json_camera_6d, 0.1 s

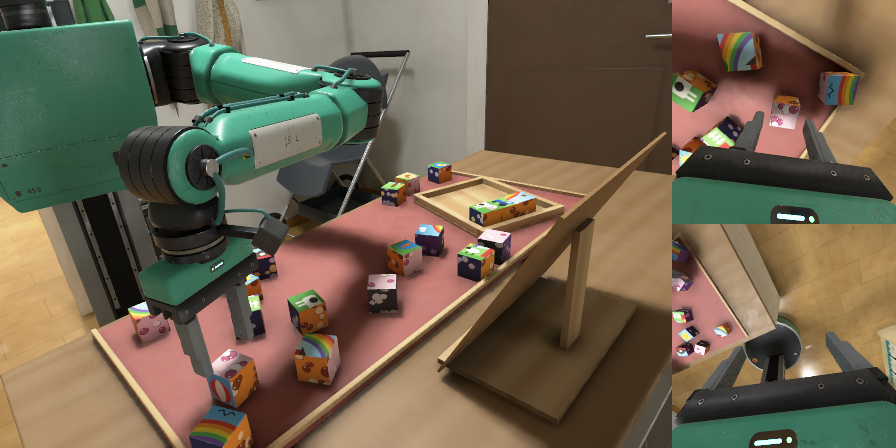R -493 -53 384, 11 91 41, -88 28 -38, 110. L -124 134 501, 12 90 41, -52 41 -75, 54. Base. Camera 385, -11 -91 -41
{"right": {"position": [-0.493, -0.053, 0.384], "rotation": [0.459, 0.319, -0.829, -0.882, 0.276, -0.382], "gripper": 0.110}, "left": {"position": [-0.124, 0.134, 0.501], "rotation": [0.845, 0.123, -0.520, -0.520, 0.409, -0.749], "gripper": 0.054}, "base": [0.000, 0.000, 0.000]}

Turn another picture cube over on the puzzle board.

{"right": {"position": [-0.493, -0.052, 0.384], "rotation": [0.459, 0.318, -0.830, -0.882, 0.276, -0.382], "gripper": 0.110}, "left": {"position": [-0.122, 0.152, 0.509], "rotation": [0.845, 0.122, -0.520, -0.520, 0.409, -0.750], "gripper": 0.054}, "base": [0.000, 0.000, 0.000]}
